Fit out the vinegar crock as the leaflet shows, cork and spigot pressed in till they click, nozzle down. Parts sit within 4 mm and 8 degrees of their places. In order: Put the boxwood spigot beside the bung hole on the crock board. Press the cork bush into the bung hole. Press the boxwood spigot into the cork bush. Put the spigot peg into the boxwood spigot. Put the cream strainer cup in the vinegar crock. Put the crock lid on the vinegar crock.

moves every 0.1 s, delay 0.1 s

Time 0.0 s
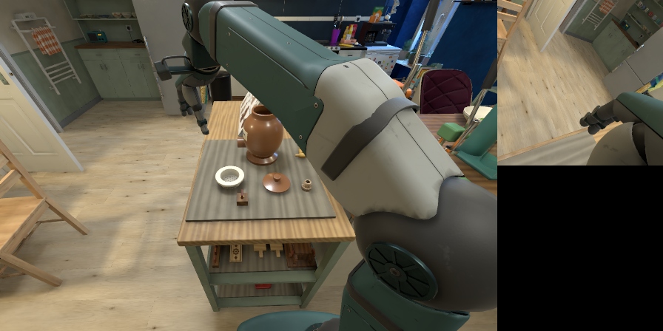C540 R470556360499600499443500582096t515488623i521606624m504606625e538535271

hold
R500499500
R500496500e500496500
R500491500e500491500
R500487500e500486500
R500483500e500482500
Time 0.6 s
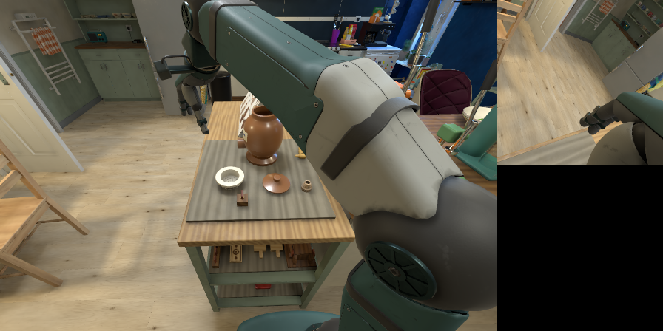C540 R470556360499600499443500582096t515488623i521606624m504606625e538535271

R500479500e500479500
R500475500e500478501
R501472500e499478502
R501474500e499478501
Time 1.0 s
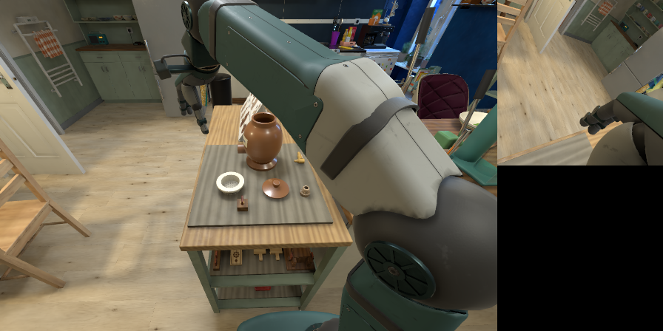C540 R469556360499600499443500582096t515488623i521606624m504606625e538534272

R500476500e500478500
R500478500e500478500
R500478500e500478500
R500479500e500478499
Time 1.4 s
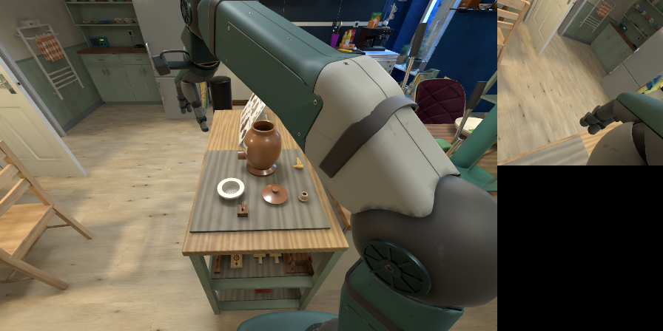C540 R469554360499600500443500582096t515488623i521606624m504606625e538536272

R500478500e500478500
R500479500e500478499
R500478500e500478500
R500479500e500478499
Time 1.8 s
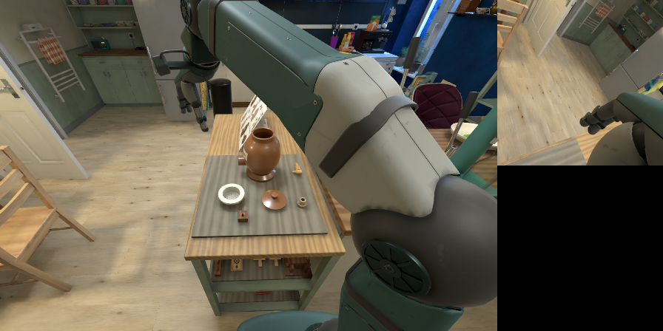C540 R469554360499600500443500582096t515488623i521606624m504606625e538536272

R500477500e500478500
R501478500e500478500
R501477500e500478500
R500478500e500478500
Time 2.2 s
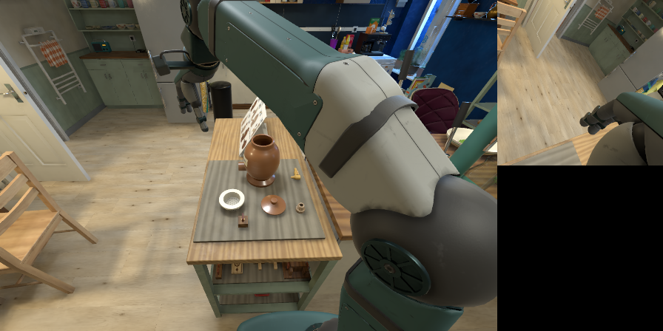C540 R470554360499600499443500582096t515488623i521606624m504606625e538536272

R500477500e500478500
R500479500e500478499
R500479500e500478499
R500478500e500478500
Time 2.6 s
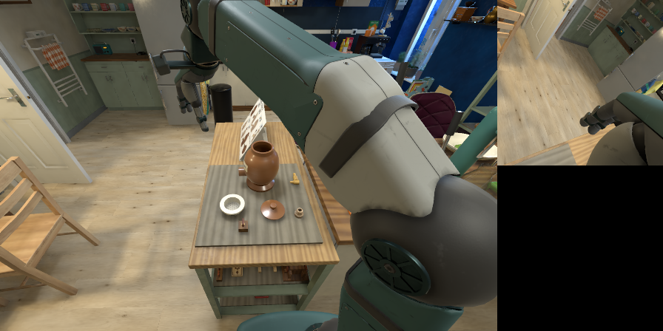C540 R470554360499600500443500582096t515488623i521606624m504606625e538534272

R500478500e500478500
R500479500e500478499
R500478500e500478499
R501478500e500478500
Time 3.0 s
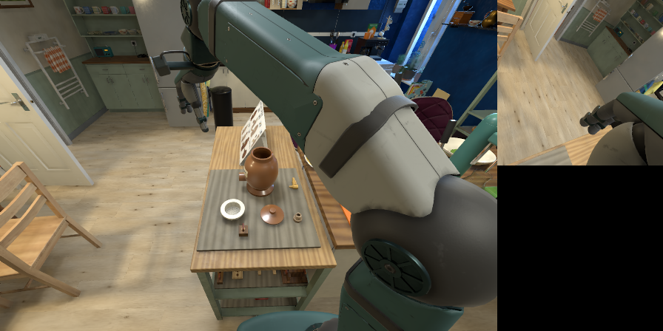C540 R469555360499600499443500582096t515488623i521606624m504606625e538536272

R501478500e500478500
R500478500e500478500
R500477500e500478500
R500480500e501478499
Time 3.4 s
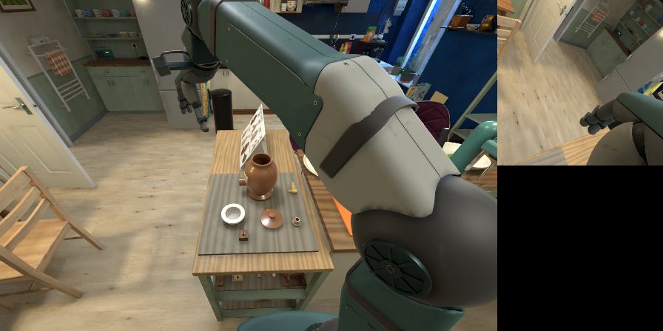C540 R470555360499600500443500582096t515488623i521606624m504606625e538536272

R500484500e502478498
R500488500e501482498
R500492500e501489499
hold
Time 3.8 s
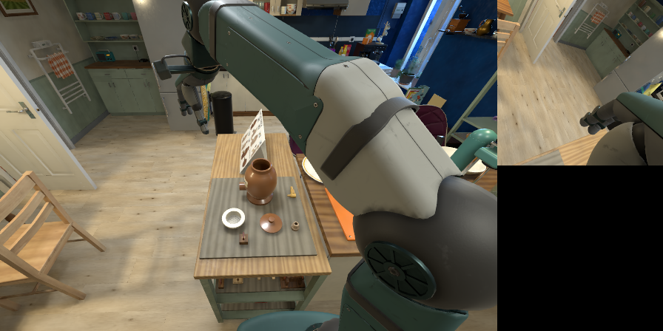C540 R469556360499600499443500582096t515488623i521606624m504606625e538535271

hold
hold
Rm500498500
Ri498500500m500481499
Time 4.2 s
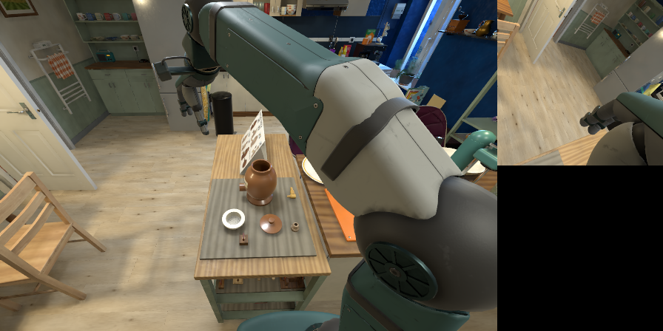C540 R469556360499600500443500582096t515488623i521606624m504606625e538535271

Ri496500500m500456485
Ri495500500m501444462
Rm502458456
Ri498500500m502481468
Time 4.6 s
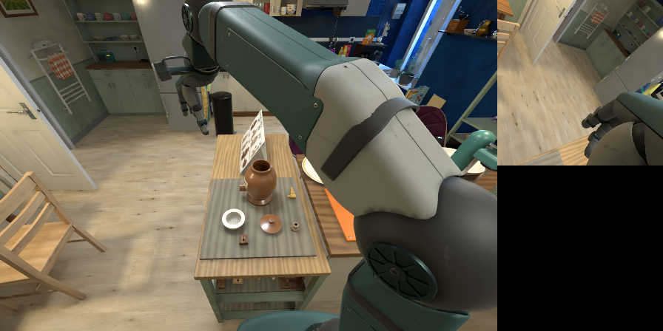C540 R469556360499600500443500582076t515488623i517605624m505553601e538535271

hold
Rm501498493
Rt500501500i499499500m500500495
R505506503500502501500t500511501i499489501
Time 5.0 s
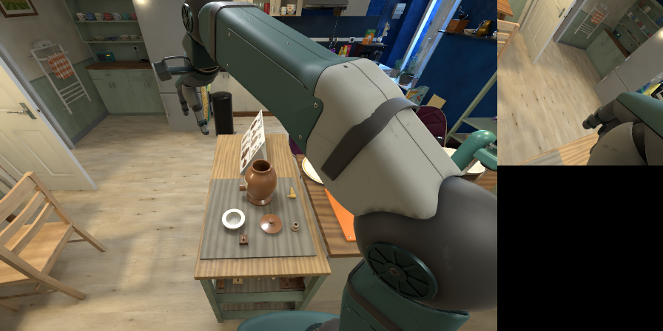C540 R469556360499600500443500582071t515488623i516605624m506543577e538535271

R513516508500506502500t500514501
R522529515499510503500t500515501i500485501
R530540521499514504500t500513500i500487500
R535547525499516505500t500513500i500487500
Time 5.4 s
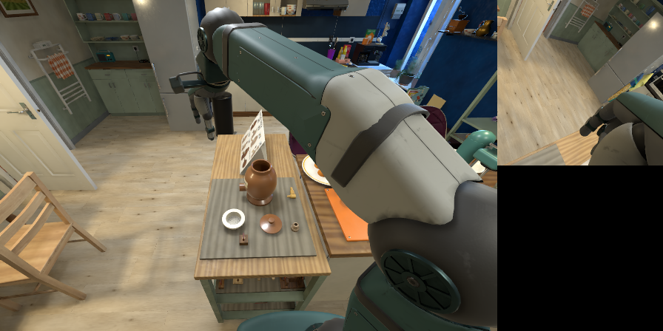C540 R474563363497600499449499586052t515501624i515593625m506544574e540535269

R538549526500517506500t500513500i500489500
R539549527500518506500t500502500i500498500
R540550527500517506500t500512499i501488499m500500498
R540551527500517506500t500502500i500495500m500499500
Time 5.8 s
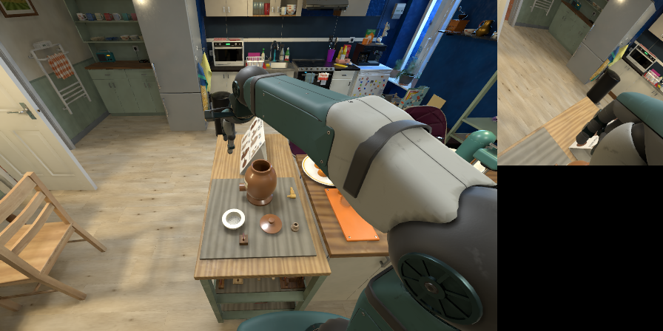C540 R487582373488599500471497596032t515515624i515579625m506544574e543535267

R540550527501517506500t500503500m500500501
R540550527501516506500t500505499i500494499m500500501
R540550527501516506500t501519496i502481495m500500497
R540551527501516506500t500506499i500494499m500500499
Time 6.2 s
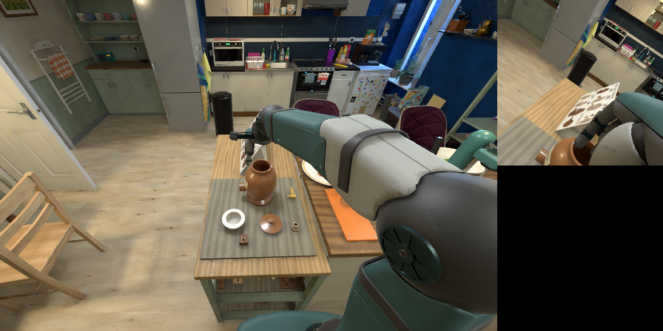C540 R502603384480598504494495600024t515519624i515573625m506543574e543535271

R540551526501516506500t499495501i499508501m500500501
R540550526502515506500t499489502
R540550526502515506500
R540551526502515506500
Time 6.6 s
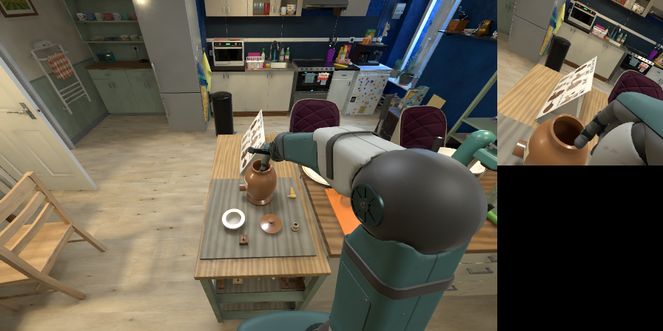C540 R516623395473596510517495598020t515522624i515572625m506543574e542537282

R540551526502514506500
R539551526502514506500
R539551525503514506500
R539551525503514506500
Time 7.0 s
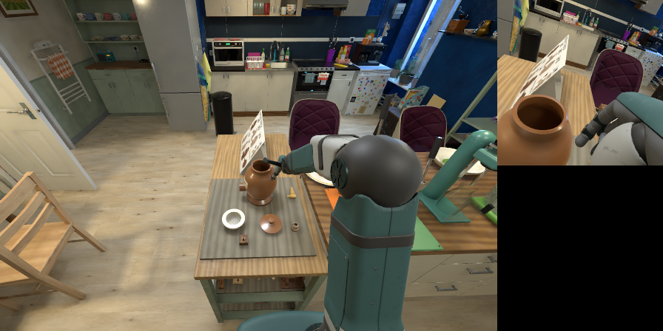C540 R532646407467593518539496592025t515519624i515575625m506543574e544543298

R539551526503513506500
R539551526503513506500
R540551526503513506500
R539550525503512506500
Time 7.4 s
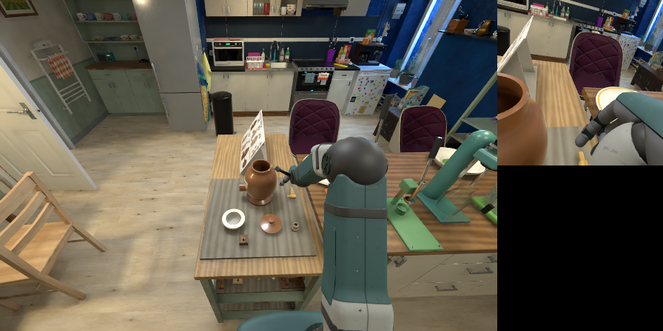C540 R547667417463589528556497583025t515519624i515575625m506543574e549555316

R539551525504512506500
R538551525504512506500
R538550524504511505500
R533543521503509505500
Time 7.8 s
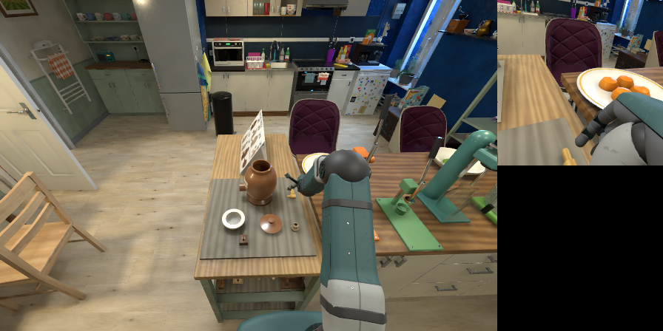C540 R561687428461584538569499573025t515519624i515575625m506543574e556572330

R527534516503508504500
R517521510
R509509504
R504501501501501500500
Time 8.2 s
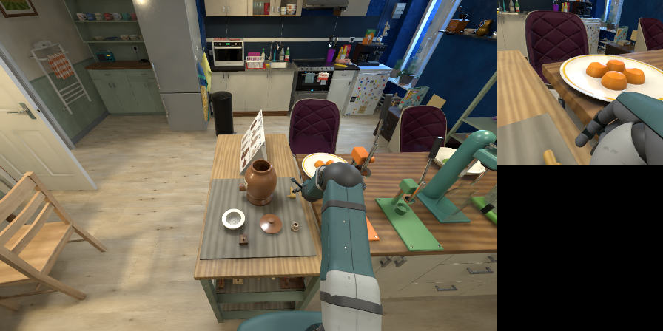C540 R570699434461581543575500566025t515519624i515575625m506543574e561587337

hold
hold
R497507505502501502500
R493516511506503505500
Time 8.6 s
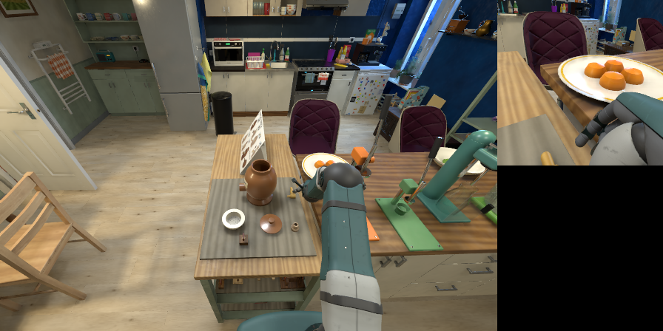C540 R571699434461581545576500566025t515519624i515575625m506543574e561588338

R491526515507503506500
R490532516
R493526513499497498500
R496512507491491491500
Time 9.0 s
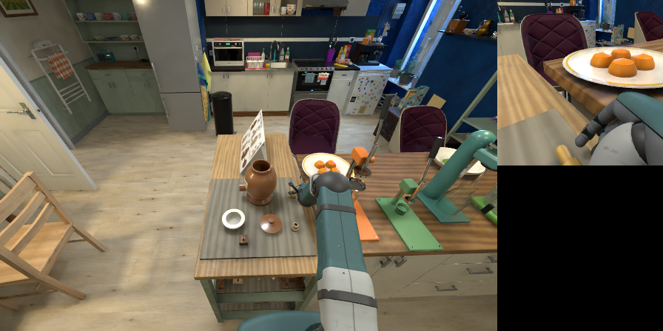C540 R566710440458575550577501564025t515519624i515575625m506543574e560599342

R499500504487487487500
R500497502486484485500
R500498502487483485500
R499499502488482485500
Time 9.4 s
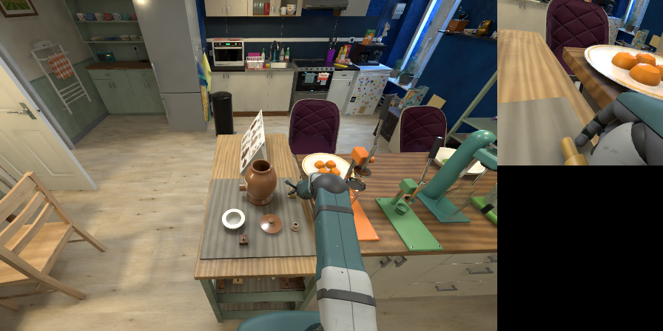C540 R566711441464588532566499575025t515519624i515575625m506543574e559602343

R499499502490481485500
R498499502492480485500
R498499502493479485500
R497499501494479485500
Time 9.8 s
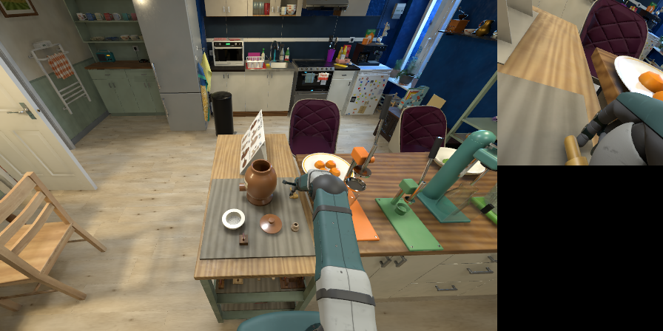C540 R566711441481598509540499591025t515519624i515575625m506543574e559603343

R497500500496478485500
R497500500497478484500
R498500500498480486500
R498500501499484488500
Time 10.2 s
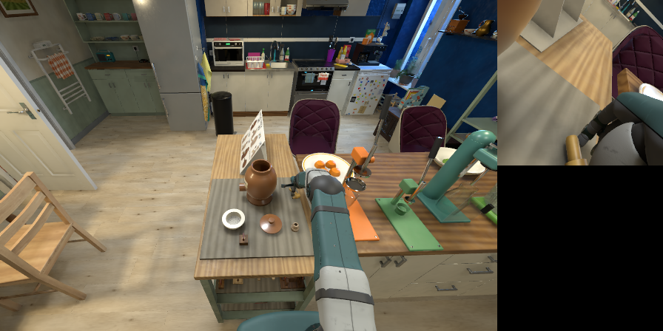C540 R566711441502600500510499599025t515519624i515575625m506543574e557604343

R499500500500493495500
R500500500500504503500
R502499499501515511500
R504500498502523517500
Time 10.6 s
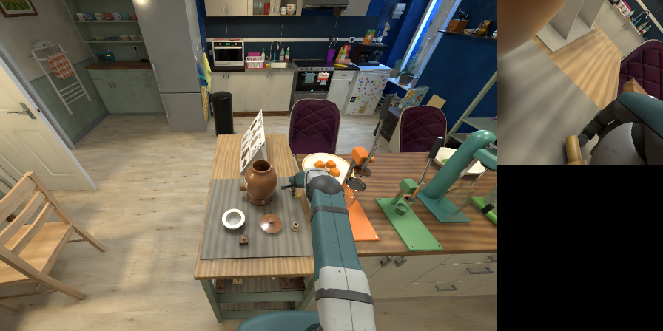C540 R566711441505600500506499600025t515519624i515575625m506543574e557604343

R506500497505528520500
R506501496507529521500
R506501495509528520500
R506501494511527520500
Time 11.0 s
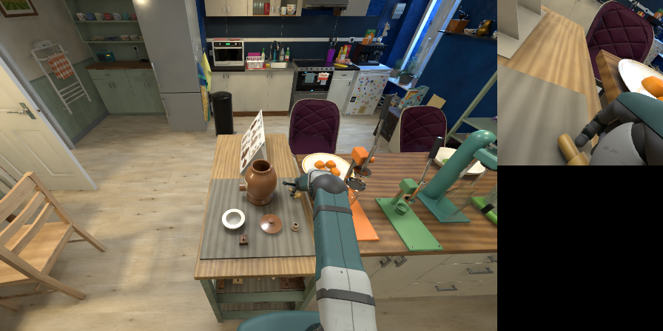C540 R567711440479597511543499590025t515519624i515575625m506543574e559602343

R506502494514525520500
R505503493516523520500
R505503493515519517500
R504503494513514513500
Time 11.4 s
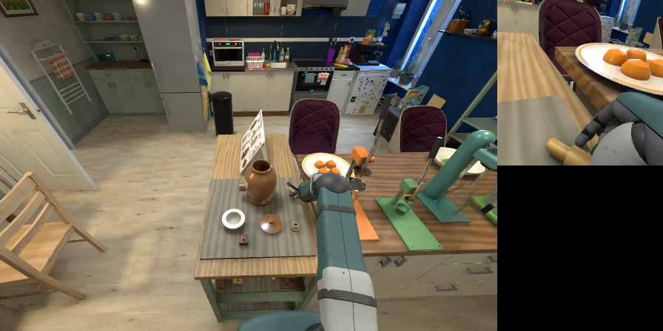C540 R568712439462584539572500570025t515519624i515575625m506543574e560600342

R503502496509508508500
hold
hold
hold
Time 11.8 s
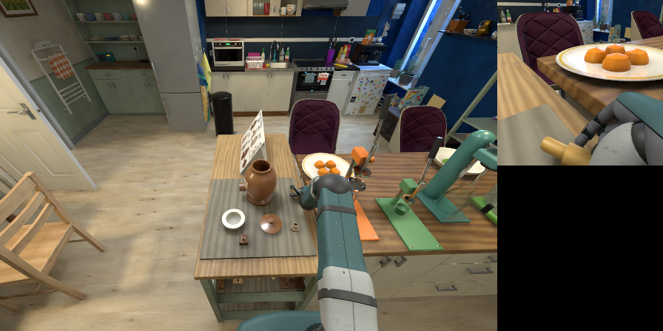C540 R570711438459575552578500562025t515519624i515575625m506543574e561601342

R499500502492493493500
R500498504485487487500
R499498505483483484500
R499499504486483485500
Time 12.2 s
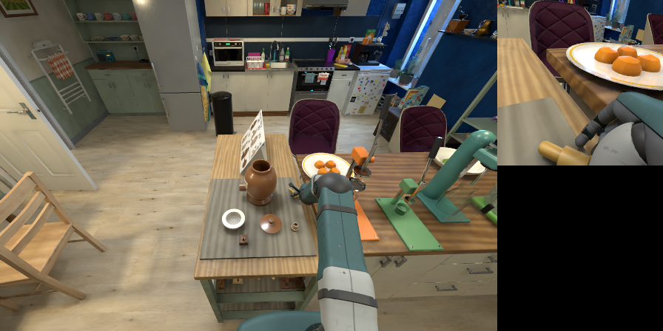C540 R570711438463585537571500571025t515519624i515575625m506543574e561600342

R499500502492489491500
R500501501
R500501500499499499500
hold
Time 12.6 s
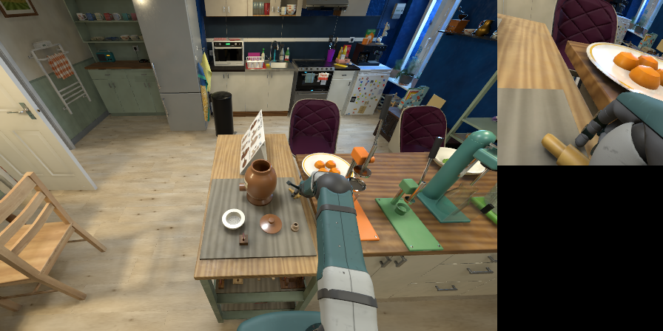C540 R570712439469592524561500579025t515519624i515575625m506543574e561600342

R500501500500500500500
hold
Rt500505500i500497500
R500499500
R500497500i500496500
Rt500504500i500496500
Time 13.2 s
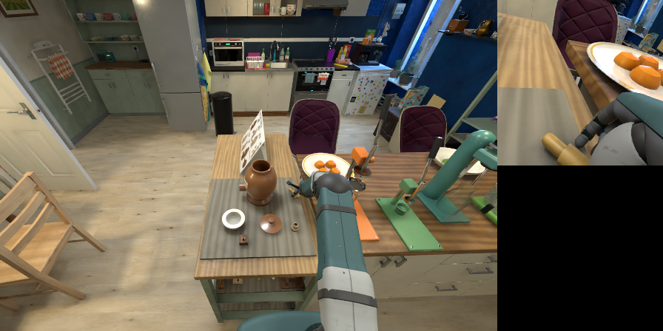C540 R570712438469592523561501579022t515521624i515573625m506543574e561600342

Rt500504500
Ri500497500
Rt500504500i500497500
Rt500504500i500497500
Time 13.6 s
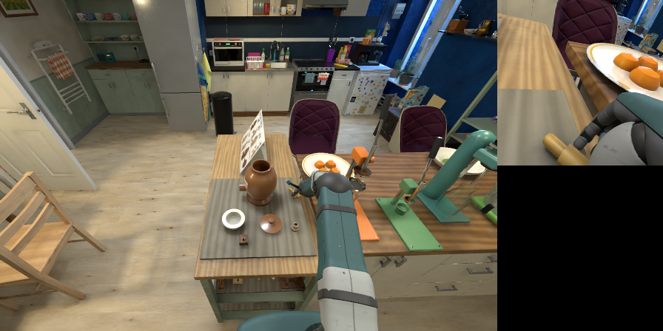C540 R570711438469592523561500579016t515526624i515570625m506543574e561600342

Ri500497500
Rt500499500i500499500
Rt500506499i501494499m500500499
Rt501513496i502487497m500500497
